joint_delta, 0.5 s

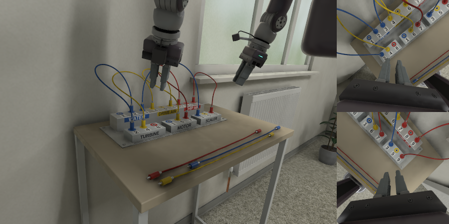R joints 7 21 46 99 103 13 14, 440 -191 183, 30 17 -94, 82 -56 16, 18. L joints 0 31 33 102 119 9 11, 474 161 185, 32 -13 -94, -75 -64 -17, 18. Torso joints 898. Base. Camera 10 507 284, 73 -62 -30, -63 -78 6

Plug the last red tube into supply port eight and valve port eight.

R403513427603479304522500 L483447556538454315484500 B500500500
